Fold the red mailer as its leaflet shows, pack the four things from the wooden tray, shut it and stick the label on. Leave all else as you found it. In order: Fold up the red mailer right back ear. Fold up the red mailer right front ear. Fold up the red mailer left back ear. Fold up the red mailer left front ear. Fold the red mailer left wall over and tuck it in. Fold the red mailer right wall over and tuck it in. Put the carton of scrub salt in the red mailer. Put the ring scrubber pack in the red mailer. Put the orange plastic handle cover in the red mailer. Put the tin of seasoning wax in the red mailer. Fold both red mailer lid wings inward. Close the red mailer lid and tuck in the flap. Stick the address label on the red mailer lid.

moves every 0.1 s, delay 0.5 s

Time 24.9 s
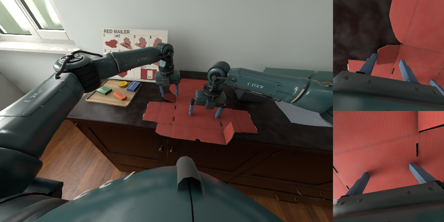C546 R544599338500600500599500486110e602540289 L505591369517598497597482486063e440536320 E509546

L527493497498500488500
L529499496498500490500
L529509496498500492500
L526519497
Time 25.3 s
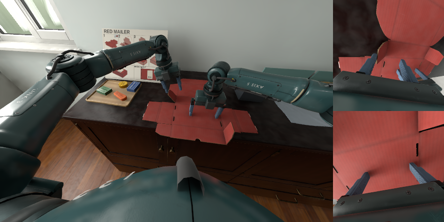C546 R544599338500600501599500486110e602540289 L511582368536593494592463486062e437537320 E509546

L521526498
L515525499500500501500
L509527500501500503500
L505525500501500504500
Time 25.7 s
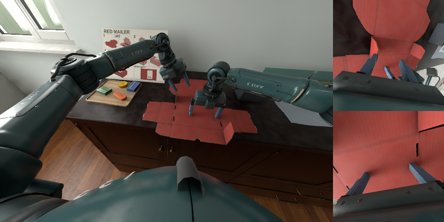C546 R544599338500600501599500486110e602540289 L522580366549587493586450487062e440539321 E509546

L502517501
L500506502500500502488
L494494503502500505500
L488484505504500509478
